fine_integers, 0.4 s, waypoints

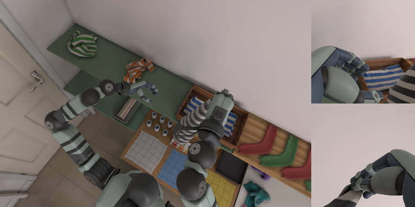R 459 -65 960, 81 5 -58, 58 3 81, 0, tips 12 38 105, 19 42 105, 4 42 106, -11 38 102. L 452 153 730, 1 -87 -50, -100 -1 0, 37, tips 13 -15 105, 17 -64 106, 4 -65 105, -11 -65 102. Base. Camera 128 -4 1431, 39 17 -91, 51 -86 6
45852,-6455,95954,16118,17087,8829,0,1164,3790,10493,1858,4154,10536,357,4190,10618,-1072,3823,10234,45217,15271,72987,15908,-15717,9175,3698,1271,-1460,10485,1737,-6380,10556,367,-6454,10521,-1089,-6474,10218,0,0,0

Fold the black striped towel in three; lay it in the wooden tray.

45851,-6414,95963,16121,17078,8833,0,1727,7158,8701,1489,2125,9489,430,2990,9943,-1072,3815,10233,45222,15305,72982,15908,-15717,9175,3741,1288,-1460,10490,1732,-6375,10558,371,-6447,10520,-1086,-6480,10214,1,19,0
